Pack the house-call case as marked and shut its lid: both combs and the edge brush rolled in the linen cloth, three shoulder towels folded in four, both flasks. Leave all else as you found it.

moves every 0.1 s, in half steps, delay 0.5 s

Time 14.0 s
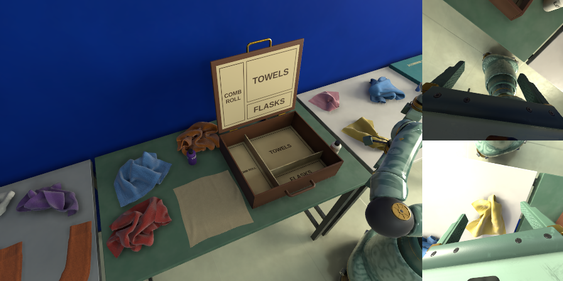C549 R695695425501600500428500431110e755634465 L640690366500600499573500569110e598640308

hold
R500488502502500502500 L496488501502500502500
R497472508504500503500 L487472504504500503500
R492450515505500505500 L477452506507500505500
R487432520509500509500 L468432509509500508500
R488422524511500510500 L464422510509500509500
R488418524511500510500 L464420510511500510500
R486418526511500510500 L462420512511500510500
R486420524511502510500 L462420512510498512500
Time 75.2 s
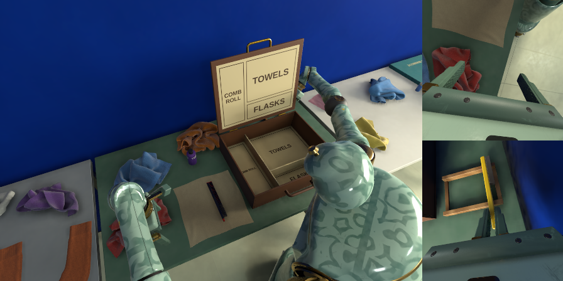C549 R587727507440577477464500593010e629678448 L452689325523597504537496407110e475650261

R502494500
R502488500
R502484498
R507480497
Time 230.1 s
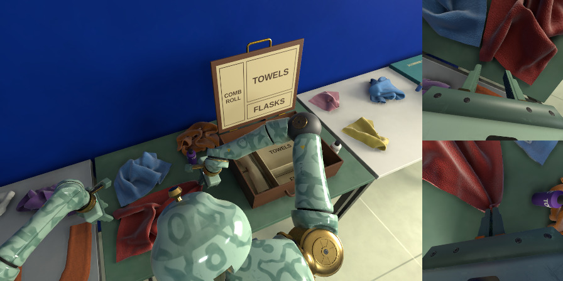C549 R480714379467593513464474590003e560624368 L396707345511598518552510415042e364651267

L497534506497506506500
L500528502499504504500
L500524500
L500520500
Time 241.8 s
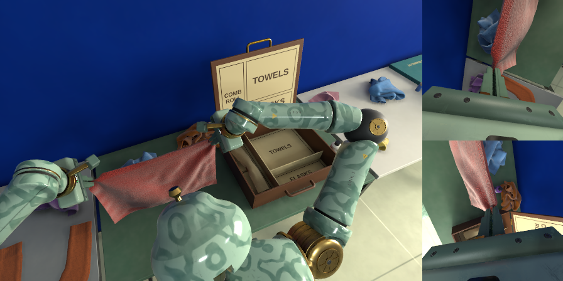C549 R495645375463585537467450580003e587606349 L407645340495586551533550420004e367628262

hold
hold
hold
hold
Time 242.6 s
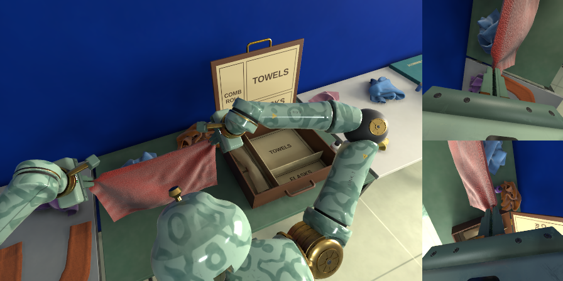C549 R495645375463585537467450580003e587606349 L407645340495586551533550420004e367628262

R496498499 L498498500 B499499500
R492498501 L492498501 B498497500
R490498500 L488498500 B498495500
R488498500 L486498500 B497493500
R482500501 L482500501 B495491501
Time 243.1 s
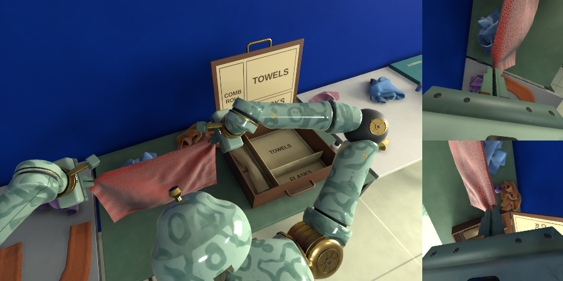C549 R495645375463585537467450580003e587606349 L407645340495586551533550420004e367628262

R478500500502502500500 L477498502 B494489501
R476498500 L475498502 B494488500
R473498504 L473498502502500502500 B494487500
R473498504 L471500503 B493486501
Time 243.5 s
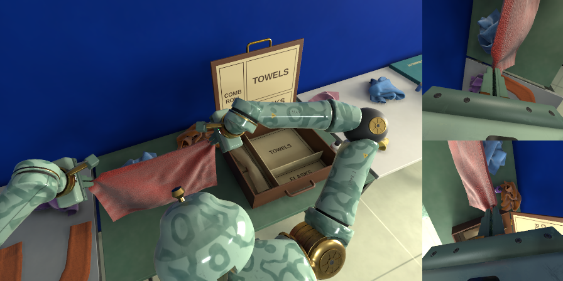C549 R495645375463585537467450580003e587606349 L406644340495586551533550420004e368628262

R473498502 L471498503 B493486501
R471498502 L471498502 B493486501
R471500502 L471498502 B493486500
R473500502 L471498503500500500500 B494487500
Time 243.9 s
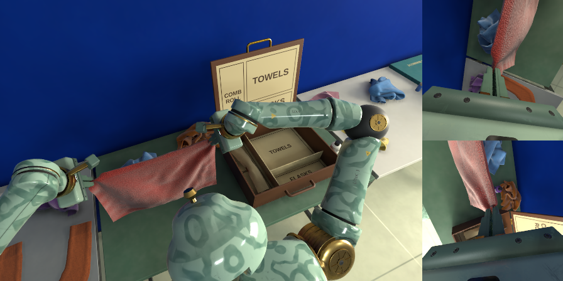C549 R495645375463585538468450580003e587604350 L407645340495586551533550420004e372630260

R477498502 L475498502 B494488501
R477498502 L475500502 B494489501
R480498499 L480500501 B495490500
R484498501 L484498501 B496492500
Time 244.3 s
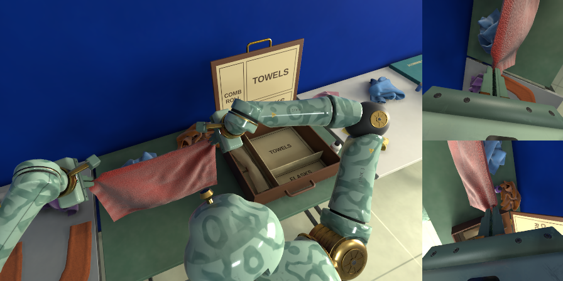C549 R495645375463585538468450580003e587603351 L407645340494586551532550420004e378632257

R489500502 L488498502 B497494500
R492500499 L490500500 B498496500
R496498497
L498498498
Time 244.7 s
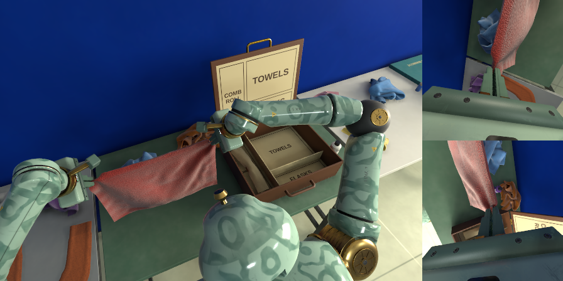C549 R495645375463585538468450580003e588602352 L407645340494586551532550420004e384633255

R500498500
hold
hold
hold
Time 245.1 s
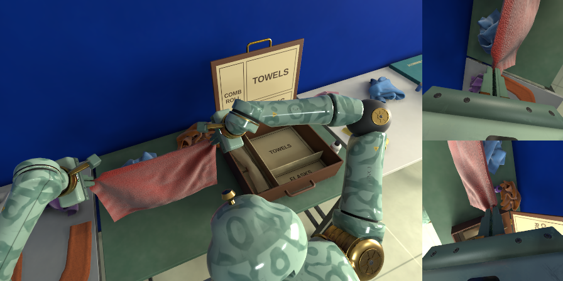C549 R495645375463585538468450580003e588602352 L407645340494586551532550420004e387634255

R507500479498500500500 L507500479498500500500
R517500458 L517500458
R526500439496500497500 L526500437496500497500
R530504426492500497500 L530502426492500497500
R528508427490500496500 L528506427490500496500
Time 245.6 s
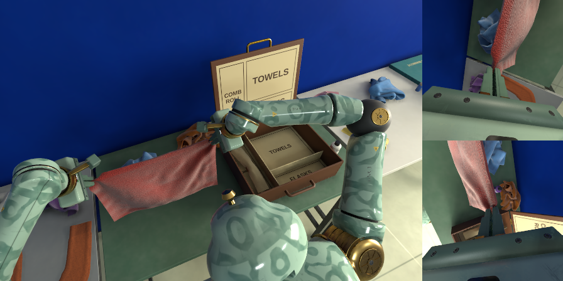C549 R495645375463585538468450580003e588602352 L407645340494586551532550420004e387634255

R526510437491500494500 L525510435490500496500
R523512447491500494500 L521512447490502496500
R517512456490500496500 L517512456490502496500
R511512469490500496500 L513514470490500496500
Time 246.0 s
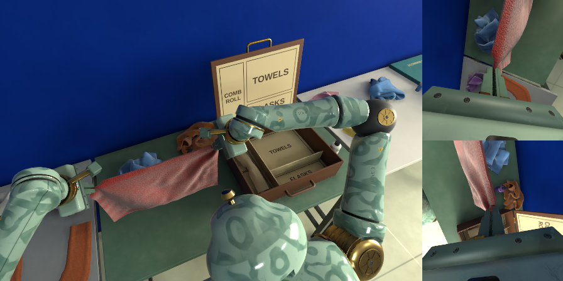C549 R498645368463585536467451581003e591601351 L410645332495587550533549419004e386634249

R507516481492500497500 L509516481490500496500
R503522492492500497500 L503522492492500497500
R500528502492500497500 L500528502492500497500
R498536510492500497500 L497536508492500497500
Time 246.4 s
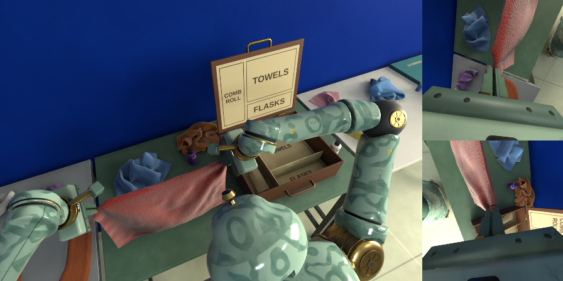C549 R504647354465588531466457584003e594600349 L415647319497589545534543416004e386636241

R496542514494500497500e492512513 L494540513494500497500
R494540515494500497500 L494540515494500497500
R493536517494500497500 L494538515494500499500
R493534521494500497500 L493534519492500499500
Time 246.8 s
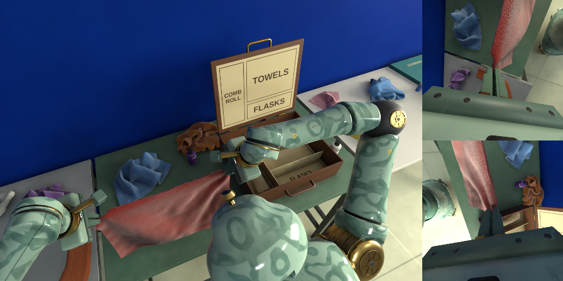C549 R505651349467591526465463586003e594601350 L417651314499592539535537414004e386637239

R492532523494500497500 L490530523492500497500
R490528527492500499500 L490528527494500497500
R489528529492500499500 L489528529494500497500
R489528533494500497500 L487528532494500497500
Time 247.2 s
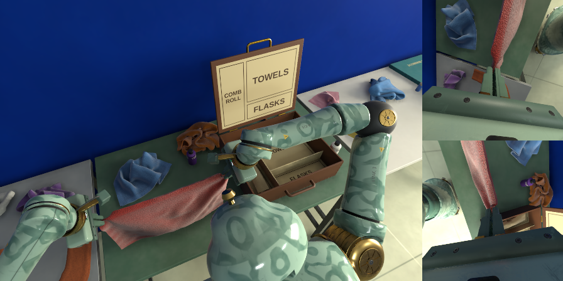C549 R504659352469593521465468588003e592604353 L416659317501594535535532412004e386639240

R486526534494500497500 L486528534494500499500
R486526534494500497500 L486526534494500499500
R486526534494500497500 L486526534494500497500
R486526534494500497500 L487526532494500497500
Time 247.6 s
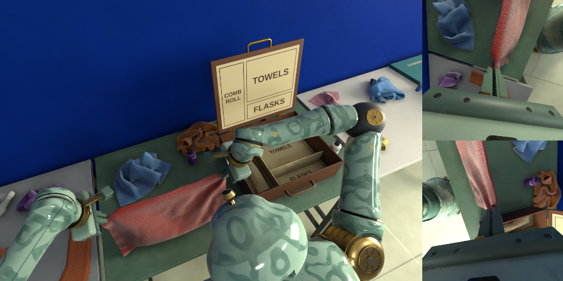C549 R502666357471594516464473589003e590608357 L414666322503595530536527411004e385640244

R487526532494502499500 L487526530494500497500e503498531
R489526531494500499500 L489526531494500499500
R489526531494500497500 L489526531494500499500
R489528531494500497500 L487528528494500497500
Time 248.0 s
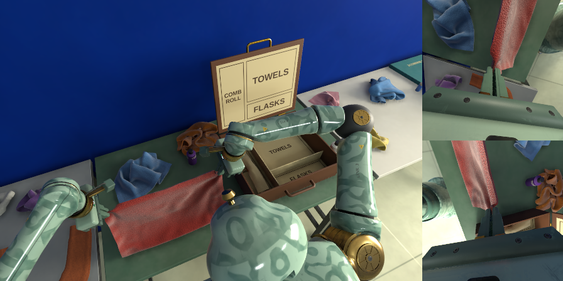C549 R499672365473596512463479591003e586612360 L411672329505597525536522409004e385641251

R487528528496500499500 L487528530494500497500
R487526528496500499500 L487528530
R489526531494500497500 L489526529496498499500
R489528531494500497500 L489528529494500497500
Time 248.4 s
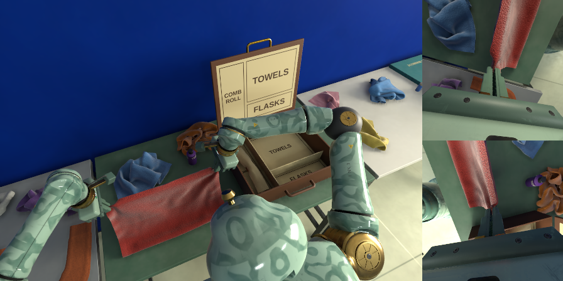C549 R496678372475597507463484591003e582617363 L408678336507598520537516408003e386642258

R489528531494502497500 L487528530494500497500
R487528530 L487528530494500499500
R487526530496500499500 L489526529496500499500
R489526529494500499500 L489526529496500499500
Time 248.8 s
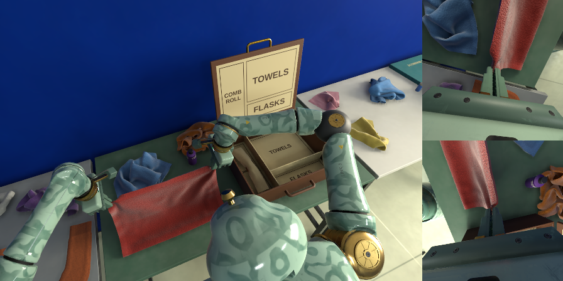C549 R494685378476597503463488592003e577621365 L405685343508598516537512408003e387643265

R489526529494500497500 L489526531494500497500
R489528531496500497500 L489528531494500497500
R489526529496500499500 L489526529496500499500
R490520523496500499500 L490520523496498499500
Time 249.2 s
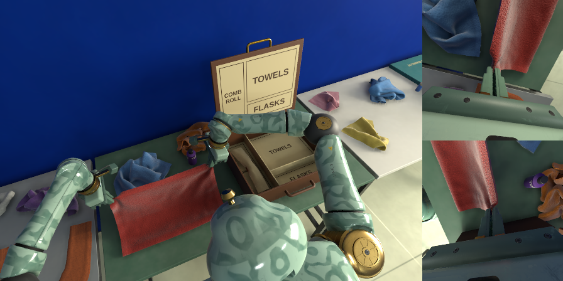C549 R491691385479598499463493593003e572626367 L403691350510599512537507407003e388646272

R493514517 L494514515
L497506506498500500500
R500500502500500500500 L500500500
hold
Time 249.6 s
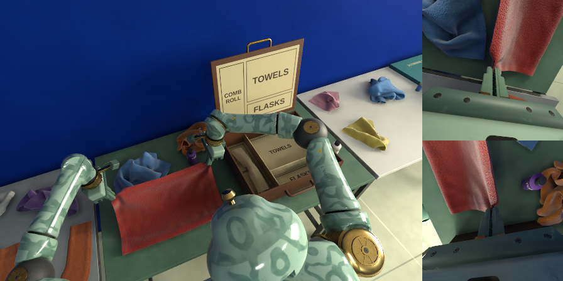C549 R488697392480598495463498593003e566632368 L400697357512599507537502407003e392648280

hold
hold
hold
R499496504 L497496506502500500500
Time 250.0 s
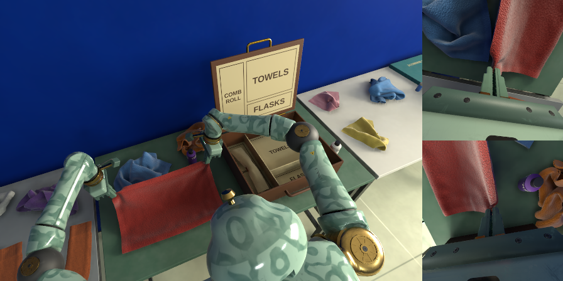C549 R487701396481598493463500593003e562635368 L398701360513599505538500407003e394650285

R496492512504500501500 L494492513504500501500
R491486521506500503500 L493488521506500503500
R490482527508500503500 L490484525507500505500
R489482529510500504500 L489482529510500504500
R489482529512500504500 L489482529510500504500
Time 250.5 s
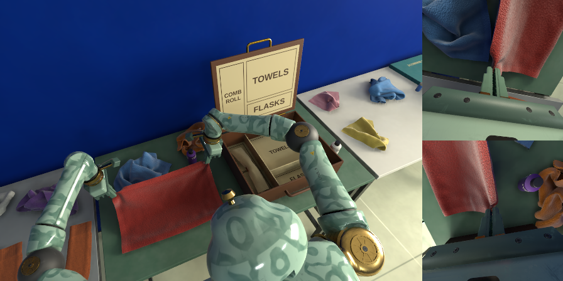C549 R487701396481598493463500593003e561635368 L398701361513599505537500407003e394650285

R487482528510500504500 L487482528510500504500
R489482529510500504500 L489482529510500504500
R489484531510500504500 L489482529510500504500
R489484529508500503500 L489482529509500506500
